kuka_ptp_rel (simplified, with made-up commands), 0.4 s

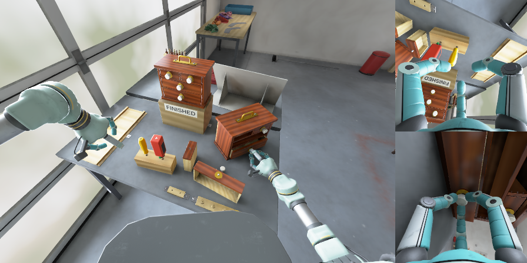R joints 0 29 -10 81 -78 10 130, 562 -325 829, 94 22 -25, 33 -44 83, 17, tips 0 -16 145, 16 8 145, -13 8 146. L joints 67 58 -61 119 108 -106 25, 485 270 1066, 28 -14 -95, -40 88 -25, 43, tips 0 30 132, 26 -14 132, -25 -15 132. Torso joints 473. Base. Head -4 47. Camera 104 -5 1509, 68 -5 -73, -7 -100 0

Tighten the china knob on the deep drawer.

R: PTP_REL {A1 2.38, A2 3.59, A3 -2.24, A4 -3.00, A5 9.12, A6 8.10, A7 12.46}
R: GRIP(25.2)
R: SET_thumb({thumb_x 0.0, thumb_y 0.9, thumb_z -0.5})
R: SET_index({index_x -1.9, index_y 1.0, index_z -1.1})
L: PTP_REL {A1 -0.03, A2 0.05, A3 0.03, A4 0.03, A5 0.00, A6 0.03, A7 -0.04}
L: GRIP(43.0)
